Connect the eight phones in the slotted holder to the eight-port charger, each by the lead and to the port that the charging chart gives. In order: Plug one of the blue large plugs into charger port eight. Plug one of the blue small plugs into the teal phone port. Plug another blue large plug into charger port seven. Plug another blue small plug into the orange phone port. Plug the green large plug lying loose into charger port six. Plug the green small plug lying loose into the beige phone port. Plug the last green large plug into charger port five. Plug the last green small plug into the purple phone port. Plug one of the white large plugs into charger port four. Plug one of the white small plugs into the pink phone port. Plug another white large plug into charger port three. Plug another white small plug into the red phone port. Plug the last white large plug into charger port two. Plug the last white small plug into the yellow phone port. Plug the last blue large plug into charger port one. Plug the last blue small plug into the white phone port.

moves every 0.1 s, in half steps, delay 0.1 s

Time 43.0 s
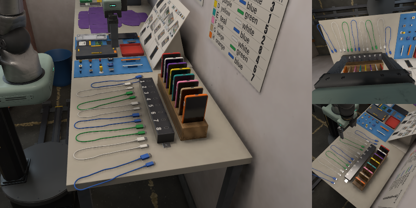C536 R476584453500600500477500597110e394516491

hold
B500495500
B500482500
B500466500
B500455500
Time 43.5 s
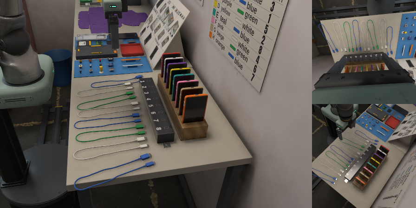C536 R477584448500600500477500597110e395516487

B500453500
B500459500
B500473500
B500490500
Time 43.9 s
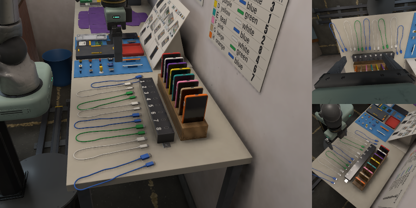C536 R481584429500600500477500597110e399516469

hold
hold
hold
hold
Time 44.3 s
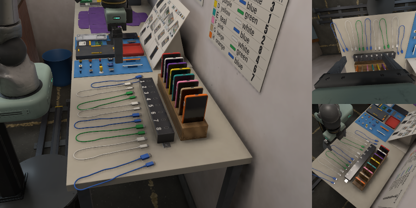C536 R481584428500600500477500597110e400516466

hold
R500506500
R500518500e500518500
R500534500e500536500
R500546500e500544500
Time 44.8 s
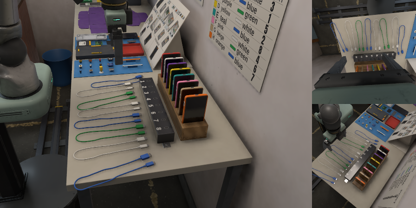C536 R481586428500600500477500597110e400518466

R500550500e500542500
R500548500e500542500
R500542500e500542500
R500532500e500542500
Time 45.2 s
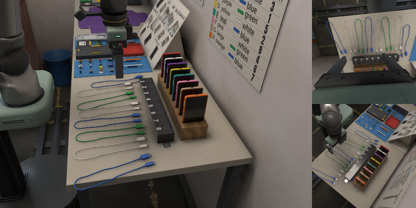C536 R481597428500600500477500597110e400527466

R500518500e500532500
hold
hold
hold
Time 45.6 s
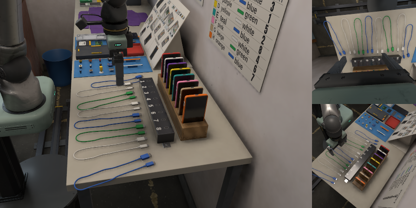C536 R481601428500600500477500597110e400534466

hold
R501504503503500499469
R502514512513496490500
R504528523526494478460
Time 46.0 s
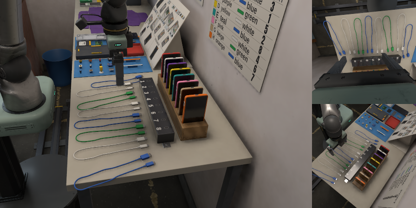C536 R481602429500600501477499597108e400534466

R504542534532494468462
R508554540532494461460
R508566544522498455485
R509576542511506451500
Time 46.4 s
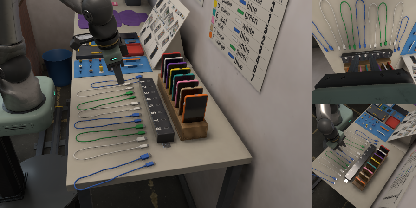C536 R483611435522595523470484594029e394533467

R511584539499512452500
R514590529493516458500
R518590520491514468500
R522586511490510481500
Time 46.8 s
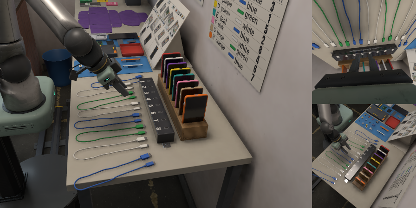C536 R486629444554581521473493596026e389531470

R525568508493504491500
R525542508
R519520505498500499500
hold
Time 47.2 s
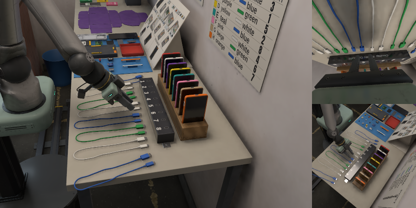C536 R491644446562577515477500597026e398534464

hold
hold
hold
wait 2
R504512500
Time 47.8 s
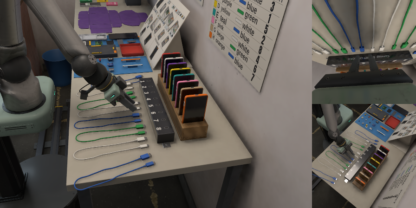C536 R492644446562577515477500597026e398534464

R511524500
R513530501
R510530502
R506526500
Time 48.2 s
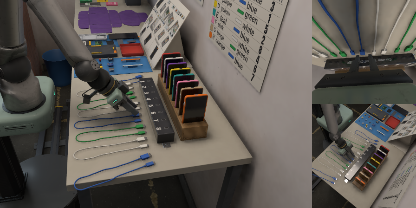C536 R494649446562577515477500597026e402535462

R503518499
R500508500
hold
hold
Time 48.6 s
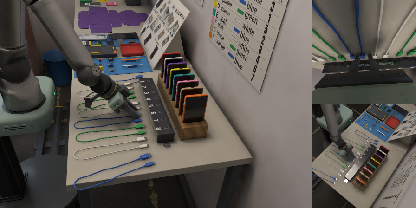C536 R494652446563577515477500597026e406536459

R500504500500500500474
hold
hold
hold
hold
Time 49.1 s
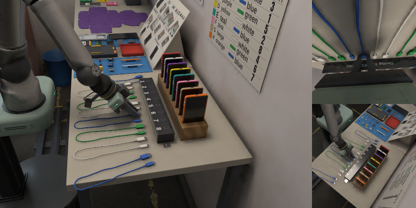C536 R494652446563576515477500597015e405536459

hold
R495486496497498503500
R488468491489492506500
R490460483479482511500
R493464474472476517500
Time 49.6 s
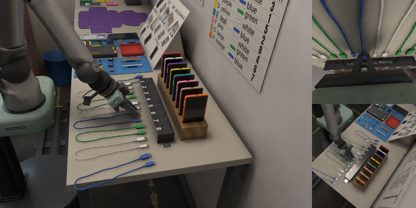C536 R493649445561578514474503597015e402535462

R495466468467474519500
R495466468462472520500
R497470469461470521500
R498470467461470521500
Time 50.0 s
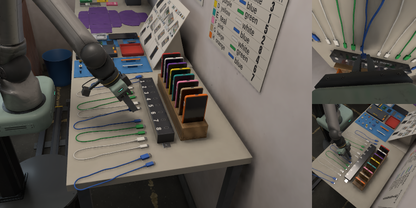C536 R492641439548588504454521586015e399534467

R499470465461470521500
R500472468461470521500
R504478469461470521500
R507482471461470521500
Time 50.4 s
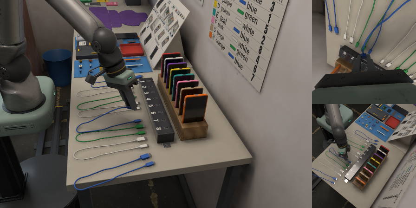C536 R492634432534593487432534565015e400533470

R510484469462470520500
R510488469462470520500
R514492471462470520500
R517496474461470521500
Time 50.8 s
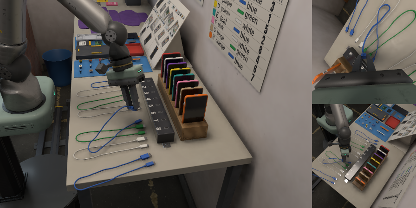C536 R493631425524591467414536536015e404534471

R518498475461470521500
R520502476462472520500
R524506477462470520500
R530508479462470520500e541516521
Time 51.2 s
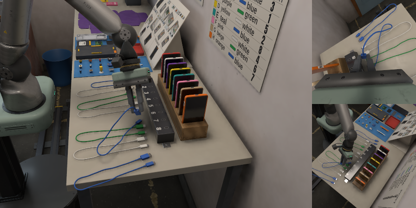C536 R497630419520582447404527506015e411536473

R542510486463472518500
R555516496466472517500
R565520504473480513500
R568520512484488509500
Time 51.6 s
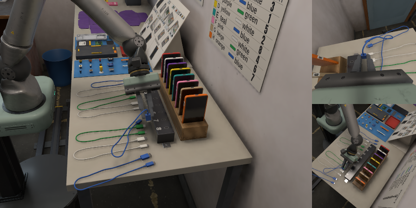C536 R507633416523568431403511479015e422541477

R559516515491492505500
R542510512
R523506507
hold
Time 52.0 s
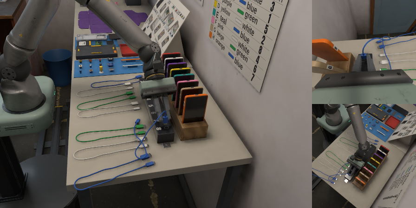C536 R519636419524564427404504472015e432548479

hold
hold
hold
hold
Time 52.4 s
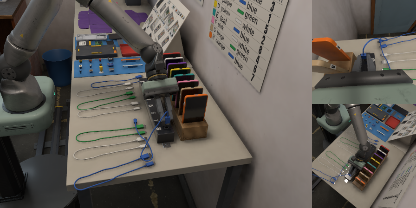C536 R520637419524564427404504472015e433548479

hold
hold
R497506501498500499500
R495512502496500499500
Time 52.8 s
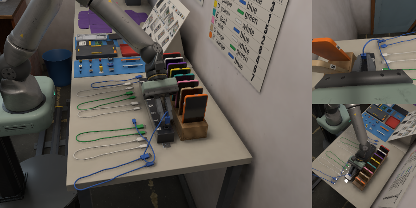C536 R520637419524564427404504472015e433548480

R496514500
R498512499
R500514500
R501516503
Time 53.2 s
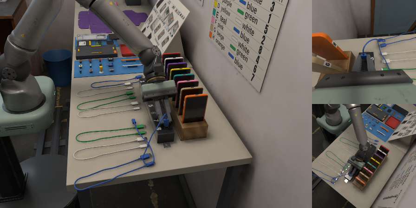C536 R519639419525562426404504472015e434549481

R500520500
R500522500499500502500
R498520499
hold
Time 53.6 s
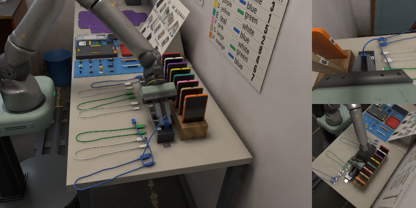C536 R520642419525561425404504472015e436550482

hold
R498506499
R500500500
R500498500
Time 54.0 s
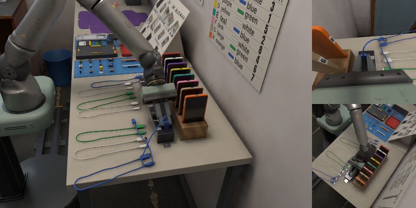C536 R520642419525561425404504472015e436550482

R499498502502500501515
R499498502500500500508
hold
hold
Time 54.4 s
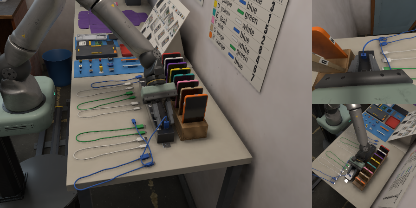C536 R520641419524562426404504472023e435550481

R499498502
R495490513502500501500
R488480525506500502500
R470478527521500506500
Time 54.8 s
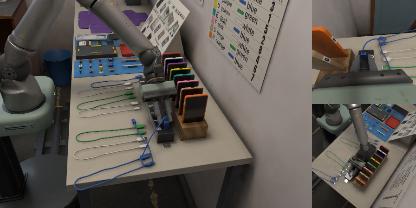C536 R519640421524563426404504472023e434549481

R455480521541500512500
R450482513550500515500
R453488510553500519500
R454490508554498517500
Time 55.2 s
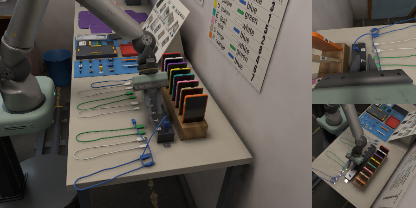C536 R509636426517584448404503473023e423542474

R453492505554498517500
R457492505555500518500
R463496507555500518500
R470500505554498517500
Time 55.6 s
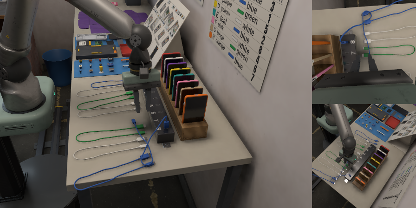C536 R500634427506599486404502473023e417540463

R477504504554498517500
R483510504555498518500
R488514504555500518500
R495516502555500518500
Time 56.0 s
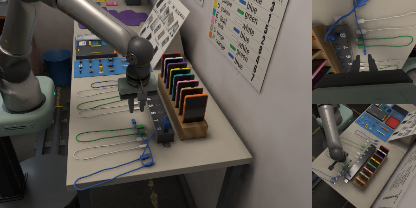C536 R495635429493596526404501472023e421545451

R499518504554500517500
R498526510552498516500
R496530516548498515500
R494528521531500510500
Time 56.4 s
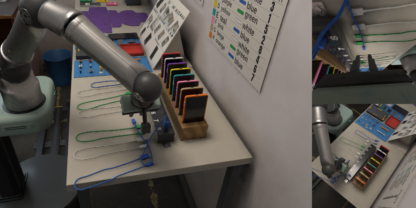C536 R494641431481575564404500471023e432562433

R493524523
R493512517502500501500
R498504506
hold
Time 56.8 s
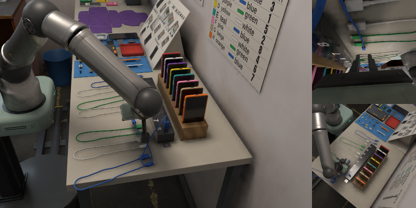C536 R493644434480571568404500472023e433563432

hold
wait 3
R499512504
R497522507500502500500
R495528507
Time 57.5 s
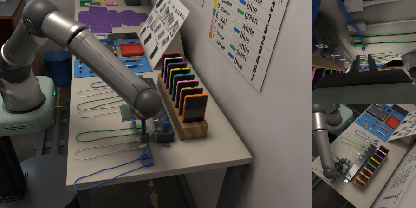C536 R493646435480571568404499472023e433563432

R496530505501502498500
R499526504
R499518502
R499510502
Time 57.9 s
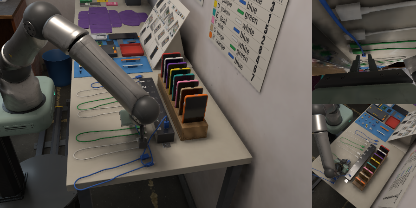C536 R492651436481571568404500473023e433564431

hold
hold
R500500500500500500477
hold
hold
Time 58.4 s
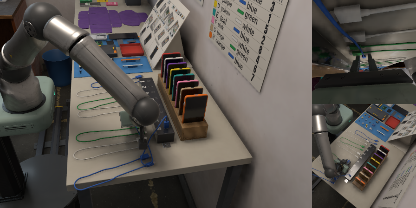C536 R492652436481571568404500473012e434564431

hold
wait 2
R498484499
R496462499
R494436500494500500500
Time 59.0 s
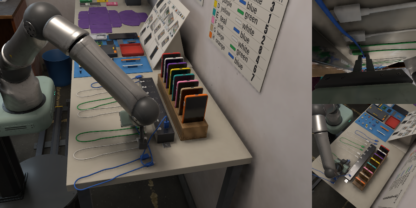C536 R492651436481571568404500473011e433564431

R496416500485500500500
R496402505472498500500
R497398507460498497500
R503400510452498496500
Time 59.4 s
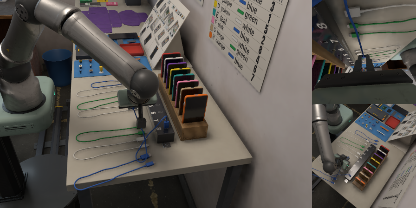C536 R491633436481578559404497473011e427554439

R511406511448498495500
R518414514449496493500
R524420516450496491500
R531428519450496491500
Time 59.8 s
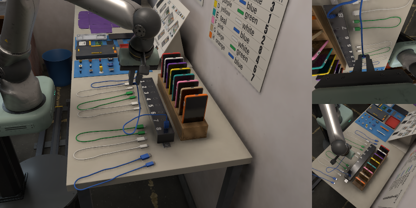C536 R493612438484595525404491473011e418543455

R539436520451496489500
R549446524449496487500
R559458525450496485500
R576474530453496482500
